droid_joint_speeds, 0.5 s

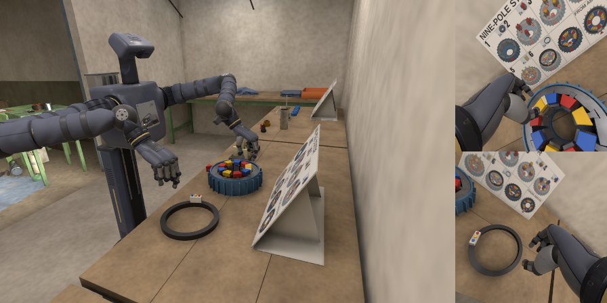R joints 119 88 -112 129 70 -68 45, 450 -351 167, 0 0 -100, 100 0 0, 18, tips 15 23 124, 15 70 126, 7 44 74, -10 41 66, -21 39 59. L joints 103 20 -108 98 60 -67 87, 587 9 122, 3 -2 -100, -100 4 -3, 16, tips 15 -25 124, 15 -69 125, 7 -43 73, -10 -40 65, -21 -39 59. Torso joints 624. Base. Camera 861 -870 505, -36 86 -36, 93 37 -4

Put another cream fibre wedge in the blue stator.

[0.00, 0.01, 0.00, 0.00, 0.00, 0.00, -0.01, 0.81, 0.000, 0.000, 0.000, 0.000, 0.000, 0.000, 0.000, 0.000, 0.000, 0.000, 0.000, 0.000, 0.000, 0.000, 0.000, 0.19, 0.72, -0.12, 0.58, -0.05, 0.04, -0.13, 0.81, 0.000, 0.004, 0.002, 0.000, -0.004, 0.001, 0.000, 0.001, 0.002, 0.000, -0.002, 0.001, 0.002, 0.001, 0.002, 0.000, 0.000, 0.000, 0.000]
